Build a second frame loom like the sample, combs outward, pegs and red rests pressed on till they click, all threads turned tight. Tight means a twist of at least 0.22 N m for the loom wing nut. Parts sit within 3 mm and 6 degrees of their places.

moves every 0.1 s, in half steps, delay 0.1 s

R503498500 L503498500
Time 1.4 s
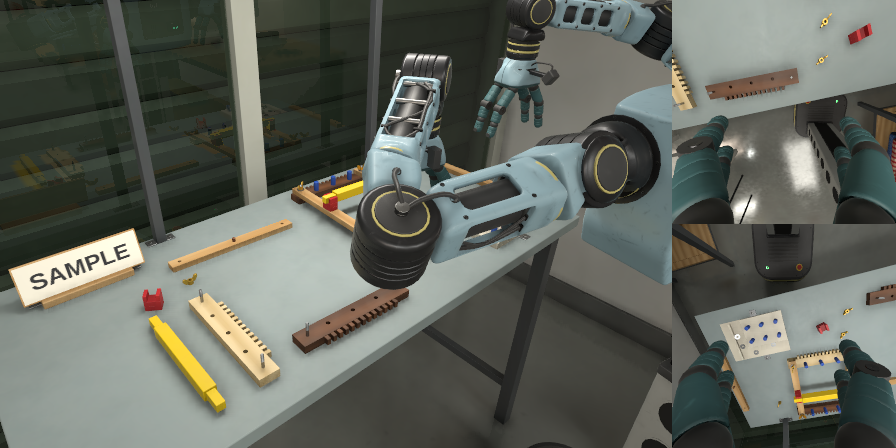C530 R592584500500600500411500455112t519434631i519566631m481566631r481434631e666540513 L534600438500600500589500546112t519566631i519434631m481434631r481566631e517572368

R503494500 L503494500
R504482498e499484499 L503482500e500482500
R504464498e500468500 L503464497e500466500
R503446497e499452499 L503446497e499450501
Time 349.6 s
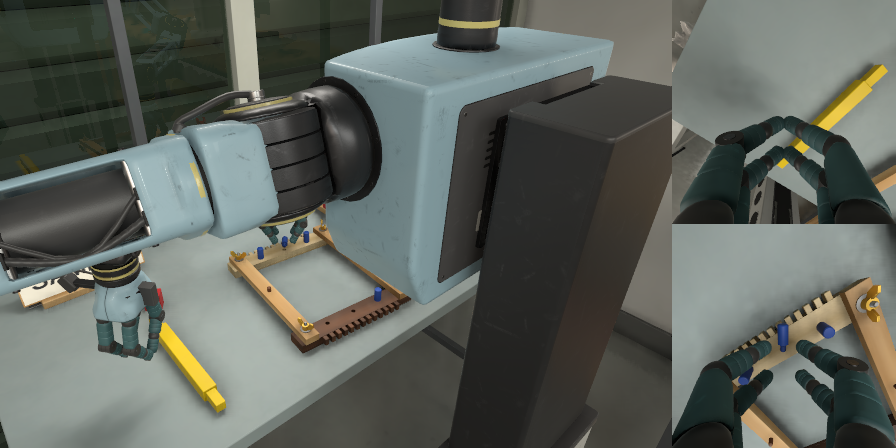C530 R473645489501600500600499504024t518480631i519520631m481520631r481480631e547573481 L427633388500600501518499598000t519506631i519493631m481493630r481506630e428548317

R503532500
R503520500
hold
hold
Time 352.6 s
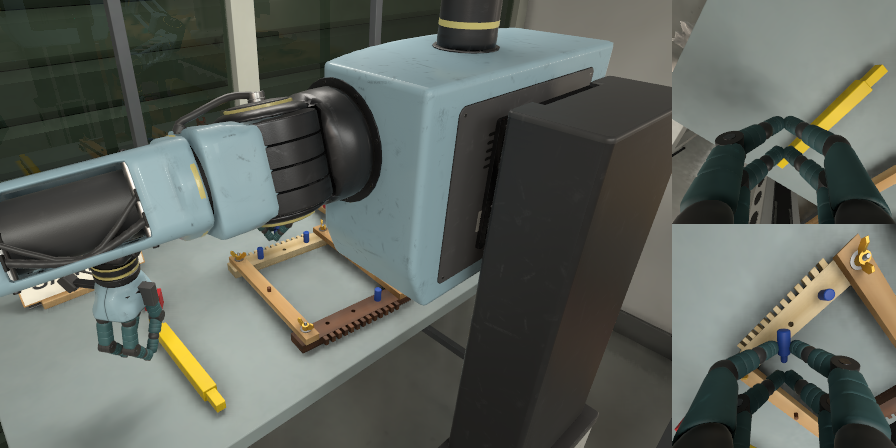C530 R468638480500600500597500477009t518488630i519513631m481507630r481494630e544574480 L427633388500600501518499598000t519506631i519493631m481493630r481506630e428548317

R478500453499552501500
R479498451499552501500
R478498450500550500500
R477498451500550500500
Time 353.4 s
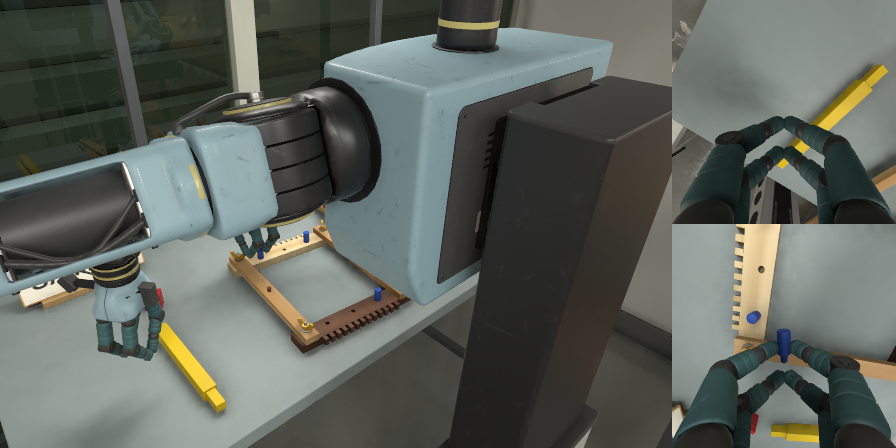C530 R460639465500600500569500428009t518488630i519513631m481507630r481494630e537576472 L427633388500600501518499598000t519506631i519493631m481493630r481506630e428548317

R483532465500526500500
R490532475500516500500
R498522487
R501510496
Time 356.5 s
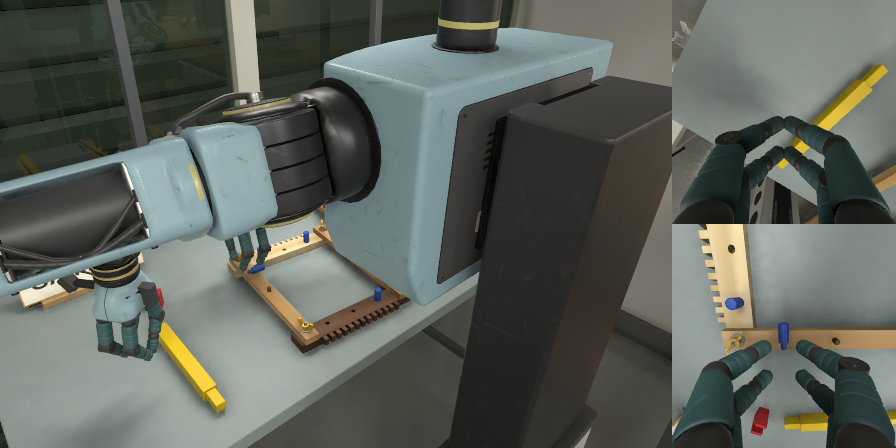C530 R457638459496600498557501418025t518479631i519520631m481521631r481479631e535577470 L427633388500600501518499598000t519506631i519493631m481493630r481506630e428548317

R525476514463500553500
R522494512461500554500
R519500509461500557500
R515502508461500557500
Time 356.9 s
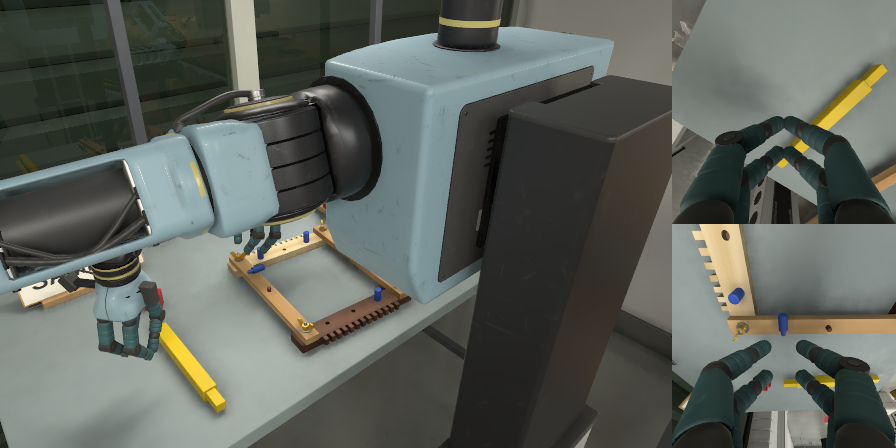C530 R460633461469593478557500418025t518479631i519520631m481521631r481479631e553584477 L427633388500600501518499598000t519506631i519493631m481493630r481506630e428547317

R515502508461500557500
R513504509461500557500
R513506509463500555500
R513508509467502551500
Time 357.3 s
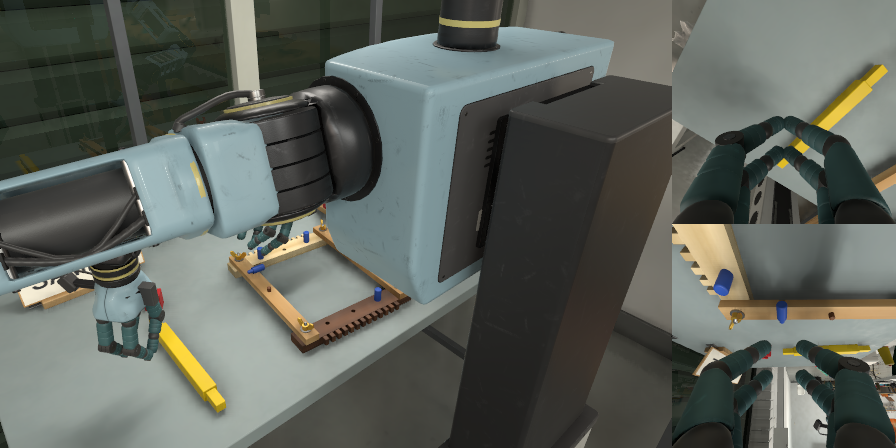C530 R461632462443571459558500419025t518479631i519520631m481521631r481479631e569591476 L427633388500600501518499598000t519506631i519493631m481493630r481506630e428547317

R510512507471502544500
R507518504480502531500
R506522500
R504518498
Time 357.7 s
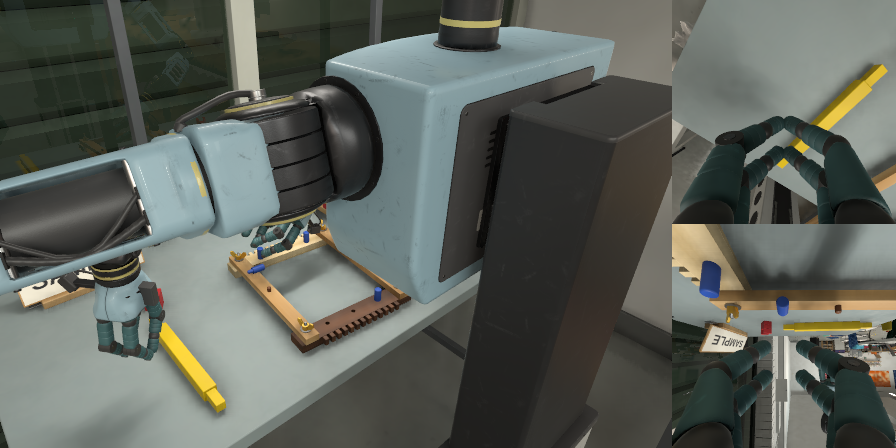C530 R462634463427545449558500418025t518479631i519520631m481521631r481479631e575597469 L427633388500600501518499598000t519506631i519493631m481493630r481506630e428547317

hold
hold
hold
hold
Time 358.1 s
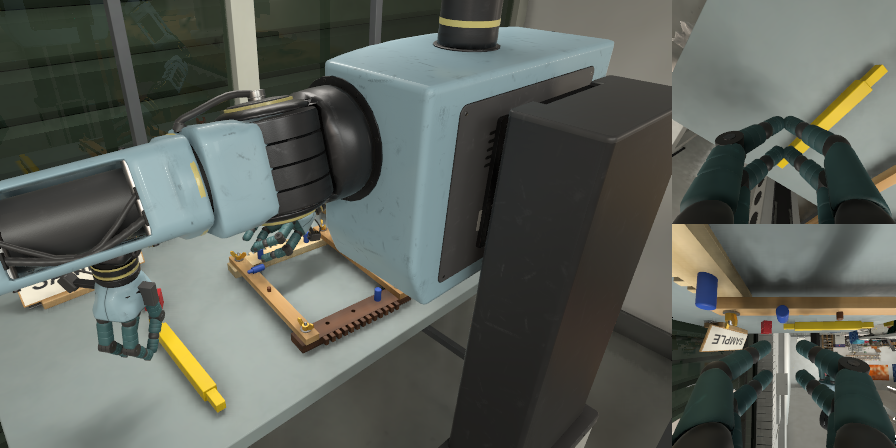C530 R462636463426543448557500418025t518479631i519520631m481521631r481479631e575598468 L427633388500600501518499598000t519506631i519493631m481493630r481506630e428547317

R503508500
R503520500
R503532500 Lm500504498
R503536500
R503536500
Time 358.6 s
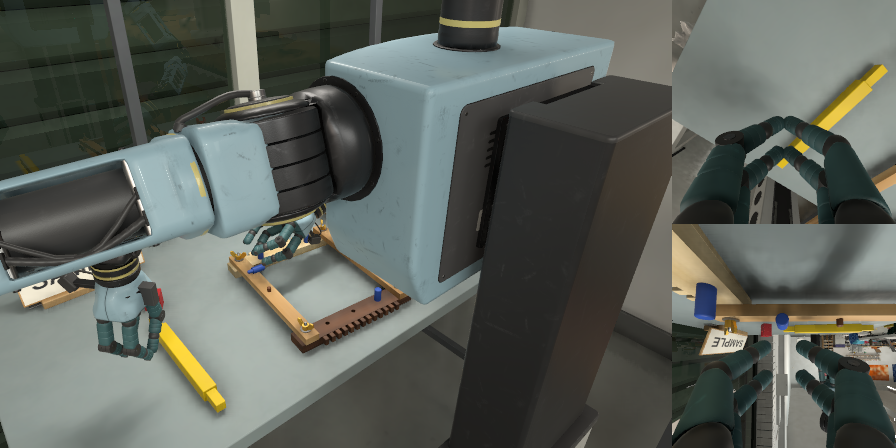C530 R463639463426543448557500418025t518479631i519520631m481521631r481479631e574599467 L427633388500600501518499598000t519506631i519493631m481493630r481506630e428547317

R503532500
R503522500
hold
hold
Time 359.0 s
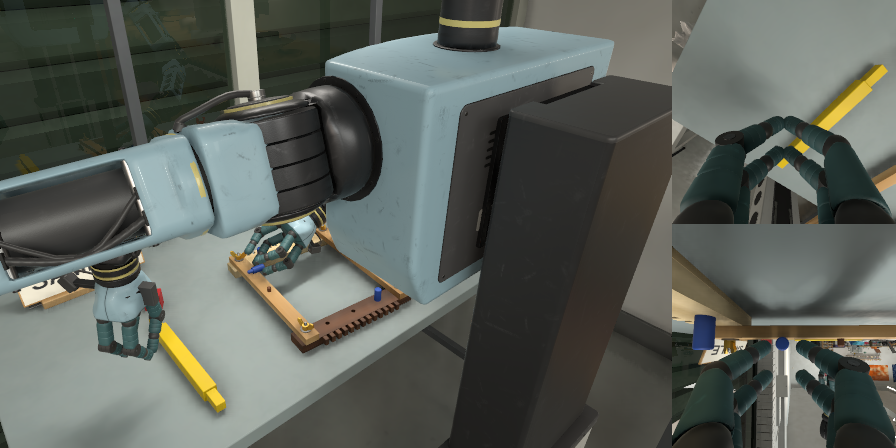C530 R463645463426542448557500418025t518479631i519520631m481521631r481479631e572600465 L427633388500600501518499598000t519506631i519493631m481493630r481506630e428547317

Rt500506500i500495500m500495500r500505500 Lm500503499
hold
Rt500506500i500495500r500505500
Rt500506500i500495500m500495500r500506500
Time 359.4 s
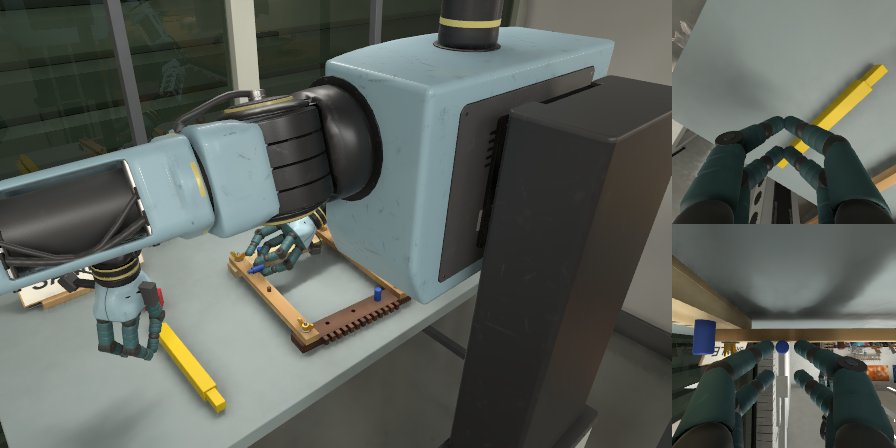C530 R463645463426543448557500418018t518483631i519517631m481518631r481482631e572600465 L427633388500600501518499598000t519506631i519493631m481493630r481506630e428547317

Rt500506500i500495500m500495500r500505500
Rt500506500i500495500r500505500
Rt500500499i500500499m500495500r500506500
Rt500500499i500500499m500495500r500505500
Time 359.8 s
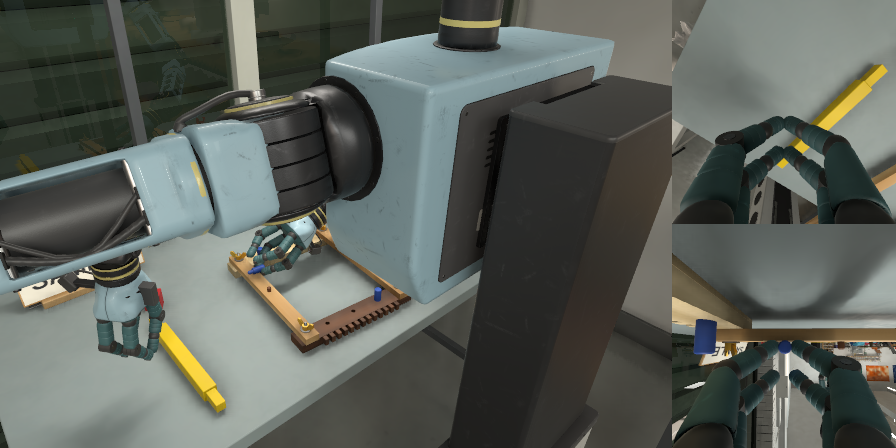C530 R463645463426543448557500418010t518488632i519515632m481513631r481488631e572600465 L427633388500600501518499598000t519506631i519493631m481493630r481506630e428547317

Rm500495500r500506500
Rm500495500r500505500
Rm500497500r500502500
Rt500504498i500494498m500496498r500505497
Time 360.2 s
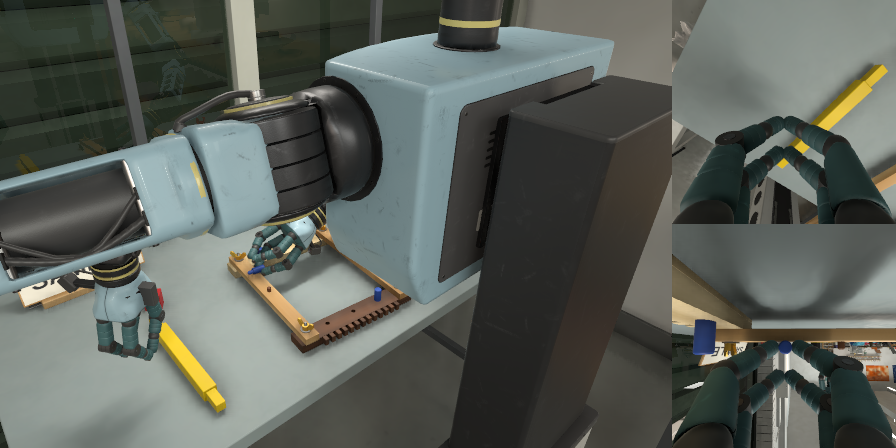C530 R463645463426543448557500418012t518487631i519516631m481508631r481494632e572600465 L427633388500600501518499598000t519506631i519493631m481493630r481506630e428547317

Rt500507498i500491497m500493496r500508496
Rt500506498r500508496
Ri500491497
Rm500493497
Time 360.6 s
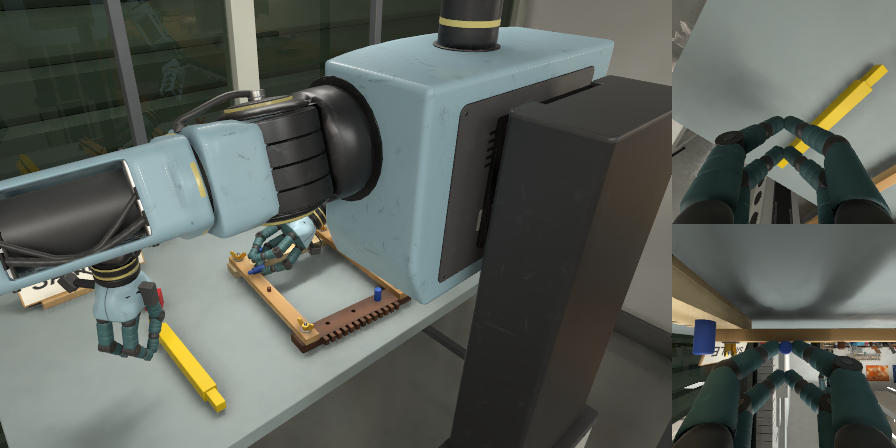C530 R463645463426543448557500418009t518489631i519515631m481507630r481495631e572600465 L427633388500600501518499598000t519506631i519493631m481493630r481506630e428547317

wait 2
R503488500
R503472500
R503446500
R503424500501498499500
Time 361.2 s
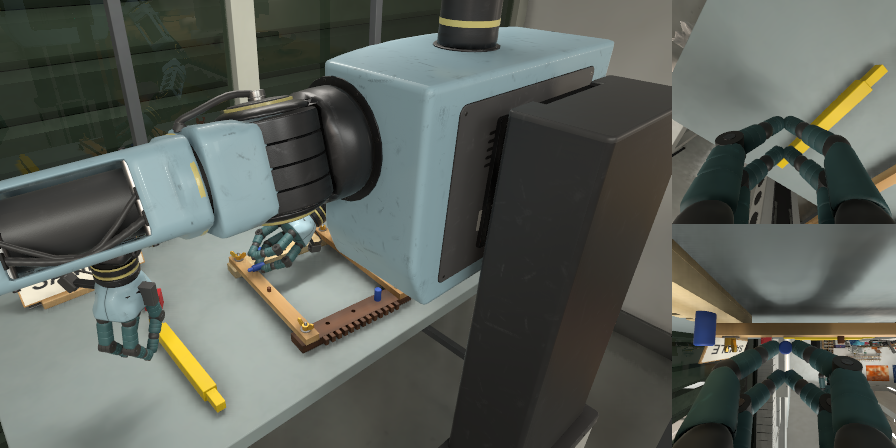C530 R463641463426543448557500418009t518489631i519515631m481507630r481495631e574599466 L427633388500600501518499598000t519506631i519493631m481493630r481506630e428547317

R504414504504494496500
R506420508511488488500
R506444514520478478500
R509468519531470466500
